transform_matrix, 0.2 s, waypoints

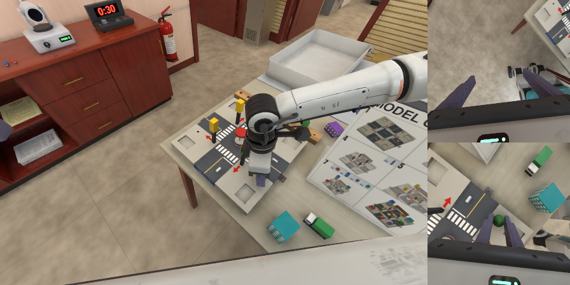R 363 -185 853, -7 -19 -98, -93 38 0, 28. L 341 334 1163, 0 0 -100, 0 -100 0, 128. Base. Camera 144 -10 1346, 60 -8 -80, -13 -99 0
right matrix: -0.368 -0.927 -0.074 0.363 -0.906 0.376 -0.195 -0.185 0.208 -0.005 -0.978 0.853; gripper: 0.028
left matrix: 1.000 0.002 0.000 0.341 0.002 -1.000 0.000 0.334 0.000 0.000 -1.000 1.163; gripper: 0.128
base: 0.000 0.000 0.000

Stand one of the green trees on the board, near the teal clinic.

right matrix: -0.369 -0.927 -0.073 0.363 -0.906 0.376 -0.194 -0.185 0.207 -0.005 -0.978 0.853; gripper: 0.044
